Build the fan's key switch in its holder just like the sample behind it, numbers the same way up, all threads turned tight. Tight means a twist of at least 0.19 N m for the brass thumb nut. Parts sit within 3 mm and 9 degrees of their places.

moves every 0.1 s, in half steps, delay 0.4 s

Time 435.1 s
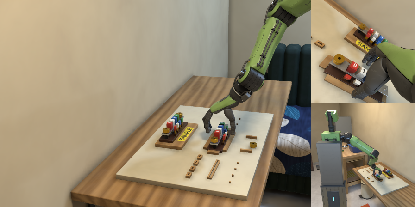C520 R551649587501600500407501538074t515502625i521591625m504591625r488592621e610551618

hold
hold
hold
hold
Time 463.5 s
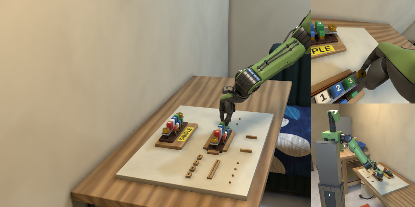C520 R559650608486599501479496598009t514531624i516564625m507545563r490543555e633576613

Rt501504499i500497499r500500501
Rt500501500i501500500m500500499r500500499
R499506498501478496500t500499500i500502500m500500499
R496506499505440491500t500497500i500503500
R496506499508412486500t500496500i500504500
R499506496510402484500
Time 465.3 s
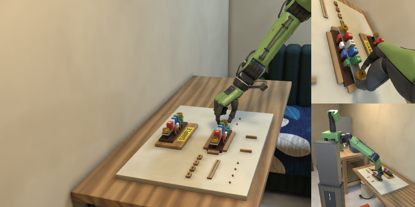C520 R559650608489598514409496458017t515524625i516569626m507543571r490540565e631551631

hold
Rt500506500i500494500
Rt500501499
Rt501506498i501492498r500500499
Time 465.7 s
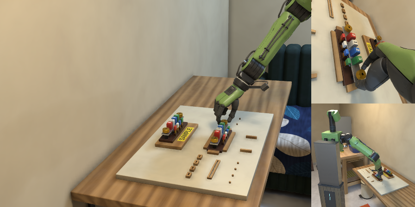C520 R559650608488598515411496454017t515524625i516569626m506543574r490540566e631551631

Rt501511497i502487496m500500497r500500497
Rt502515496i503484495
Rm500500497r500500497
Rt501515496m500500497r500500497
Ri502485495m500500497
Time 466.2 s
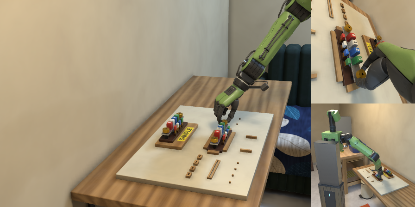C520 R559650608488598515411496455010t515529624i515565626m506543574r490540565e631551631

R496506499491520495500m500500497r500500497
R494506500475554491500
R493506502471582492500t503514496m500500497r500501497
R494504500481596495500
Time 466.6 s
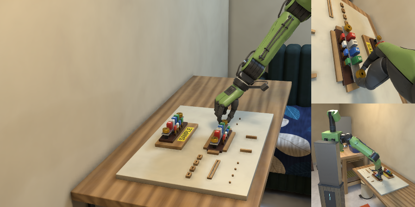C520 R559650608488598515411496455009t515530624i516564626m507544570r490540561e631551631

R496504499492600500500
R498504499497600503500m500500497r500501498
R498504499496600507500
R501504498493600511500
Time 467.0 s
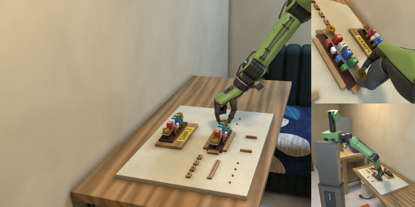C520 R558650608497600503400497498009t513530624i516563625m507544566r490541558e631552631

R502504499492600514500t505516496m500501499r500501499
R503504497491598516500
R503504497496576514500
R501504496500538506500
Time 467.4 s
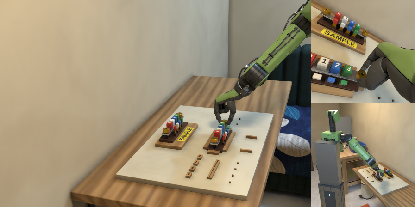C520 R558650608496600501425496567009t513529624i516563625m507544563r490542556e635564624

hold
Rt505511497i501491497
Rt504507498i500494498r500500501
Rt502504499i500497499
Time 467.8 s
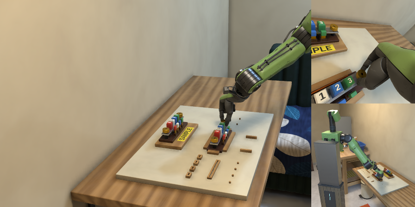C520 R559650608486599501478496597009t514530624i516563625m507545563r490543555e633576614

R499506496500498500500t499501500i501500500r500500499
R499506496501476496500t499499500i501501500r500500499
R499506498505438491500t499498500i500503500
R497506497508412486500t499497500i500503500
